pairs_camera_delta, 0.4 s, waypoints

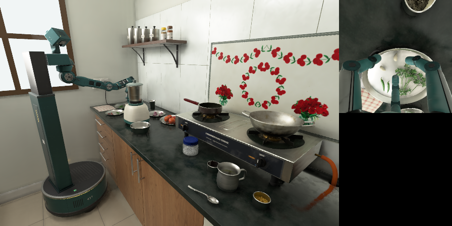R -435 -136 1949, 0 95 30, 58 24 -78, 60, tips 0 -46 153, 30 17 153, -30 17 153. Base. Camera 503, 0 -95 -30

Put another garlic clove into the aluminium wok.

position x=+2 y=+25 z=+11 rotation rx=+0.0 ry=-2.0 rz=-0.6 grip=-28 thumb thumb_x=+0 thumb_y=+20 thumb_z=+0 index index_x=-10 index_y=-6 index_z=+0 middle middle_x=+10 middle_y=-6 middle_z=+0 | base forward=+0 left=+0 turn_left=+0.0
